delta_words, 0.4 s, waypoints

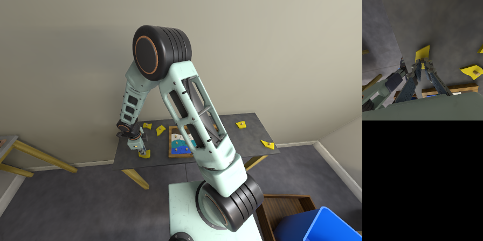R -224 686 314, -1 100 -1, -14 0 99, 11. Base. Camera 741, 0 78 62, 100 0 0

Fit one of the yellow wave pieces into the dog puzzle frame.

R right 23 up 42 away 20 cw 9 close 4 B500500500
